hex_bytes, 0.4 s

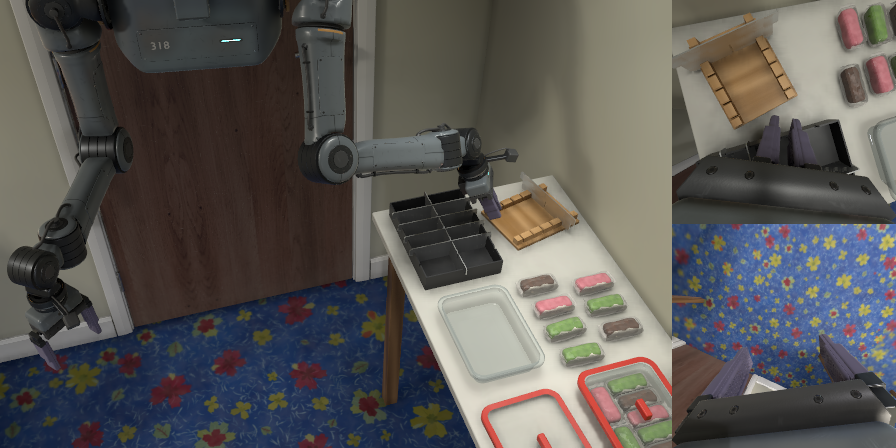R -525 1279 968, 12 99 -6, -59 2 -80, 94. L 353 1328 1385, 44 90 -7, -16 0 -99, 16. Base. Camera 1429, -1 70 71, 100 1 0

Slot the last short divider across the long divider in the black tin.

8008008008008008000009E96458EB6747F0B41D45800800800
